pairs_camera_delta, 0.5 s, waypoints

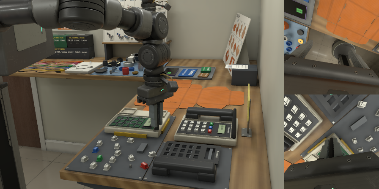R 44 83 975, 4 95 32, -71 25 -66, 13. L 36 -258 1448, 5 95 31, -15 32 -94, 110. Base. Camera 1240, -5 -95 -31

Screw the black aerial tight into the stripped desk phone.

R: position x=+0 y=+0 z=+0 rotation rx=+3.0 ry=+63.3 rz=+21.0 grip=-4 | L: position x=+0 y=+0 z=+0 | base forward=+0 left=+0 turn_left=+0.0
